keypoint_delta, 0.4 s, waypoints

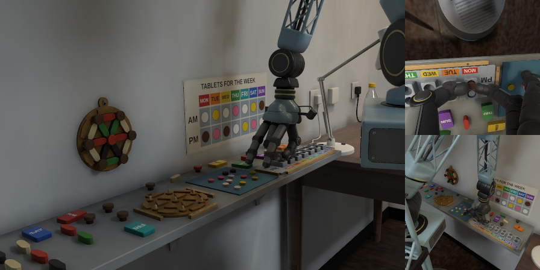R 220 309 1182, -8 99 -9, -72 -12 -68, 10, tips 0 -19 158, 30 108 169, 0 14 161, -30 108 169. Camera 340, -1 19 98, 100 4 0

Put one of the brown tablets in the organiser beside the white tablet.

R500500500503501503497500497t500499500i500500500m500501500r500500501
